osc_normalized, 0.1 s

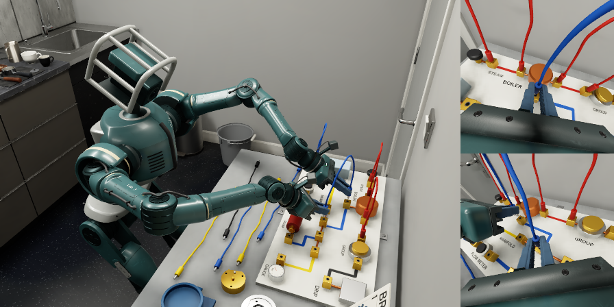R 672 -37 81, 63 53 -57, 64 -77 -1, 12. L 726 83 80, 81 6 -58, 9 -100 1, 12. Base. Camera 749 -945 844, -32 78 -54, 93 37 -2

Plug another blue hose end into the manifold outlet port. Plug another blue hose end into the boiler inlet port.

[0.002, -0.003, -0.020, 0.000, 0.000, 0.000, 0.99, 0.000, -0.006, -0.019, 0.000, 0.000, 0.000, 0.99, 0.000, 0.000, 0.000]
